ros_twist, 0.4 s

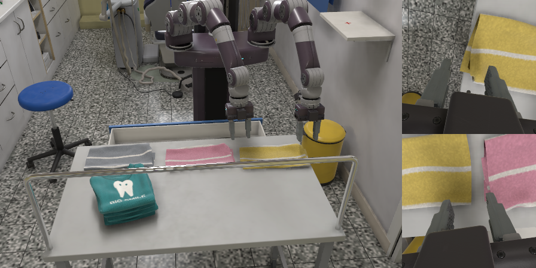R 579 7 881, 18 5 -98, 3 -100 -4, 48. L 612 253 877, 20 0 -98, -1 -100 0, 50. Base. Camera 1737 -233 1696, -82 7 -57, 9 100 -1

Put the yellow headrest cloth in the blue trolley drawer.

right_twist: {linear: {x: 0.056, y: 0.023, z: -0.007}, angular: {x: -0.05, y: -0.02, z: -0.07}}
right_gripper: {position: 0.048}
left_twist: {linear: {x: 0.000, y: 0.000, z: 0.000}, angular: {x: 0.00, y: 0.00, z: 0.00}}
left_gripper: {position: 0.050}
cmd_vel: {linear: {x: 0.000, y: 0.000}, angular: {z: 0.000}}
